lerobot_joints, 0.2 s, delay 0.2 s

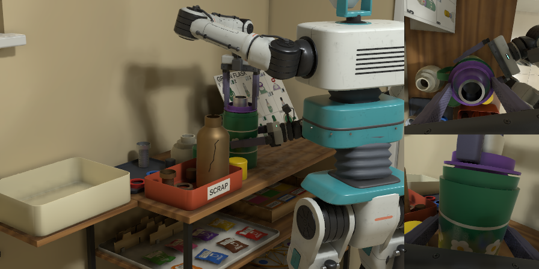R joints 43 19 -86 87 -63 -10 -70, 470 174 94, 44 88 -18, 89 -45 0, 123. L joints 108 36 -107 100 104 -82 12, 462 157 220, -1 0 -100, -75 -66 1, 91. Torso joints 398. Base. Camera -1477 1136 725, 88 -38 -27, -40 -92 0
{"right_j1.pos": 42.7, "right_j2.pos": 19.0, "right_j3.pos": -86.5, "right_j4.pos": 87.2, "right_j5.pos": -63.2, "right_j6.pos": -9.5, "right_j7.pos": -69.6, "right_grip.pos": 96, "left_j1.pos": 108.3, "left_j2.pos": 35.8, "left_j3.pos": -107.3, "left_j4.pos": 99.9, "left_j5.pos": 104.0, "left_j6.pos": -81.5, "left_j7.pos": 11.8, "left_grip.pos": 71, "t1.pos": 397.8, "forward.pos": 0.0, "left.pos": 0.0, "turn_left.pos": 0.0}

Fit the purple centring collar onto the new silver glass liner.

{"right_j1.pos": 42.7, "right_j2.pos": 19.0, "right_j3.pos": -86.6, "right_j4.pos": 87.3, "right_j5.pos": -63.0, "right_j6.pos": -9.5, "right_j7.pos": -69.6, "right_grip.pos": 88, "left_j1.pos": 108.0, "left_j2.pos": 36.0, "left_j3.pos": -107.4, "left_j4.pos": 100.5, "left_j5.pos": 103.4, "left_j6.pos": -81.1, "left_j7.pos": 12.2, "left_grip.pos": 83, "t1.pos": 397.8, "forward.pos": 0.0, "left.pos": 0.1, "turn_left.pos": 0.0}
